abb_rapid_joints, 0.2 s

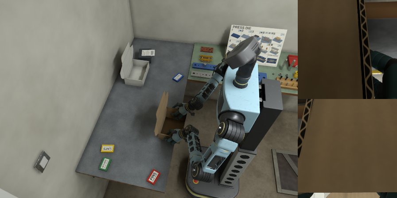R joints 3 38 -62 112 -23 -67 -10, 381 -135 44, 67 -5 -74, 7 100 0, 59, tips 19 -36 131, 19 39 131, -19 23 131, -19 -35 131. L joints 19 32 -81 104 -20 -69 -3, 391 74 32, 69 -3 -73, 5 100 0, 4, tips 19 13 128, 19 -8 126, -19 -7 129, -19 12 129. Torso joints 832. Base. Camera 249 813 1462, 19 -58 -79, -97 -24 -6
T_ROB_R: MoveAbsJ [2.6,37.8,-62.3,112.5,-23.0,-67.3,-9.8], vmax, fine, tool0;
T_ROB_R: g_MoveTo 58.8;
T_ROB_R: Set_thumb [18.7,-35.9,131.3];
T_ROB_R: Set_index [18.6,39.0,131.0];
T_ROB_R: Set_middle [-18.6,23.3,130.9];
T_ROB_R: Set_ring [-18.6,-34.9,131.0];
T_ROB_L: MoveAbsJ [19.1,32.2,-80.7,104.4,-20.3,-68.6,-3.2], vmax, fine, tool0;
T_ROB_L: g_MoveTo 4.4;
T_ROB_L: Set_thumb [18.7,12.6,127.7];
T_ROB_L: Set_index [18.6,-8.0,125.6];
T_ROB_L: Set_middle [-18.6,-7.4,128.8];
T_ROB_L: Set_ring [-18.6,12.0,129.1];
Set_torso [831.5];
Set_base [0.0,0.0,0.0];

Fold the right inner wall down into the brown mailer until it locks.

T_ROB_R: MoveAbsJ [2.2,38.0,-62.3,111.9,-24.8,-66.5,-8.5], vmax, fine, tool0;
T_ROB_R: g_MoveTo 57.5;
T_ROB_R: Set_thumb [18.7,-36.5,131.2];
T_ROB_R: Set_index [18.6,37.3,131.1];
T_ROB_R: Set_middle [-18.6,18.3,130.9];
T_ROB_R: Set_ring [-18.6,-35.0,130.9];
T_ROB_L: MoveAbsJ [19.0,32.3,-80.8,104.3,-20.7,-68.1,-2.9], vmax, fine, tool0;
T_ROB_L: g_MoveTo 0.0;
T_ROB_L: Set_thumb [18.7,2.6,122.8];
T_ROB_L: Set_index [18.6,0.1,121.2];
T_ROB_L: Set_middle [-18.6,17.5,113.8];
T_ROB_L: Set_ring [-18.6,-13.2,115.3];
Set_base [0.0,0.1,0.0];
